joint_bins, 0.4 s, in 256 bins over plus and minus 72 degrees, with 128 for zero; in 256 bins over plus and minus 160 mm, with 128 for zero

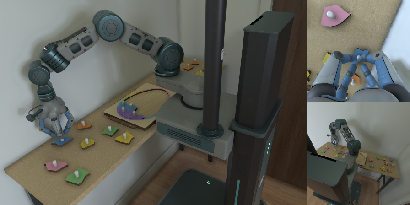R joints 6 -65 48 73 0 60 90, 475 395 853, 0 0 -100, 86 -52 0, 24, tips 0 -22 157, 21 0 157, 0 21 157, -21 0 157. Torso joints 567. Base. Camera -339 800 1454, 53 -67 -52, -81 -58 -8

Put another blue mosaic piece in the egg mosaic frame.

128 128 131 129 128 124 128 25 128 131 128 125 128 128 128 125 128 131 128 128 128 128 128 128
